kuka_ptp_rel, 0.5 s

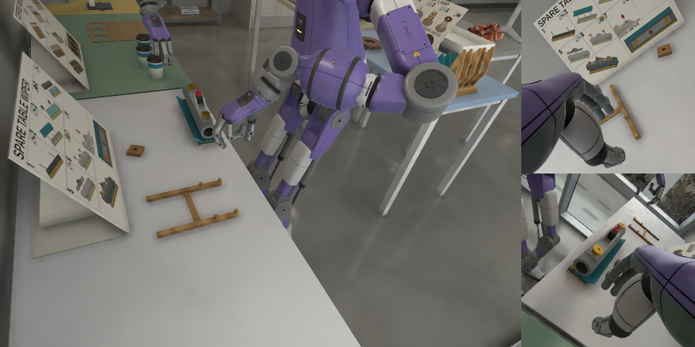R joints 61 67 -70 86 115 -68 -91, 378 -304 914, -1 0 -100, -10 99 0, 41, tips 16 19 124, 24 75 125, 6 74 125, -10 40 66. L joints 9 64 -30 138 18 -68 59, 328 228 930, 0 0 -100, -100 3 0, 50, tips 15 -14 124, 24 -80 125, 6 -79 126, -10 -40 66. Torso joints 522. Base. Camera 615 851 1428, -39 -64 -66, -90 43 11

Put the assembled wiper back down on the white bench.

R: PTP_REL {A1 0.02, A2 0.01, A3 -0.01, A4 0.07, A5 -0.03, A6 0.03, A7 0.07}
R: GRIP(40.9)
L: PTP_REL {A1 -6.62, A2 5.58, A3 2.50, A4 -5.91, A5 -0.84, A6 11.81, A7 1.96}
L: GRIP(50.4)
